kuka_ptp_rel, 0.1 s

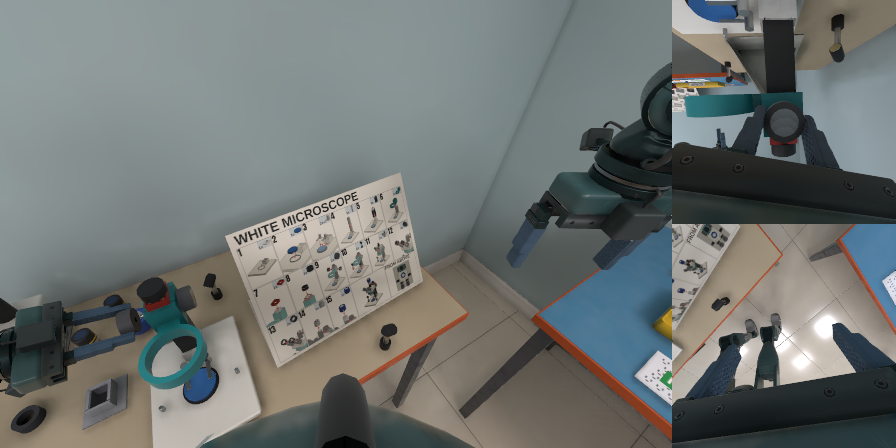R joints 84 69 -66 121 -82 107 -128, 369 -297 330, 0 1 -100, 0 -100 -1, 110. L joints 68 100 -113 106 8 45 31, 341 366 177, 55 -76 -34, 83 49 26, 43. Torso joints 456. Base. Camera 113 2 611, 75 2 -66, 2 -100 0

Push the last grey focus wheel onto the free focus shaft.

L: PTP_REL {A1 0.03, A2 -0.26, A3 0.05, A4 0.10, A5 0.11, A6 -0.35, A7 0.01}
L: GRIP(32.5)
